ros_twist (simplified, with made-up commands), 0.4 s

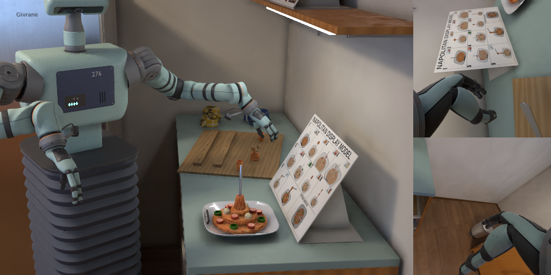R 420 -203 216, 0 0 -100, 100 0 0, 81, tips 13 -10 103, 18 89 104, 3 90 105. L 229 637 146, -5 45 -89, -99 -12 -1, 37, tips 13 -14 105, 18 -64 106, 4 -64 106. Base. Camera 1555 -619 752, -76 56 -32, 59 81 0

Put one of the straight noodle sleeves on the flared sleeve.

right_twist: {linear: {x: -0.001, y: 0.000, z: 0.000}, angular: {x: 0.00, y: 0.00, z: 0.00}}
right_gripper: {position: 0.081}
right_thumb: {thumb_x: 0.000, thumb_y: 0.000, thumb_z: 0.000}
right_index: {index_x: 0.000, index_y: 0.000, index_z: 0.000}
right_middle: {middle_x: 0.000, middle_y: 0.000, middle_z: 0.000}
left_twist: {linear: {x: -0.168, y: 0.163, z: 0.017}, angular: {x: 0.01, y: 0.01, z: 0.58}}
left_gripper: {position: 0.037}
left_thumb: {thumb_x: 0.000, thumb_y: 0.000, thumb_z: 0.000}
left_index: {index_x: 0.000, index_y: 0.000, index_z: 0.000}
left_middle: {middle_x: 0.000, middle_y: 0.002, middle_z: 0.000}
cmd_vel: {linear: {x: 0.000, y: 0.000}, angular: {z: 0.000}}
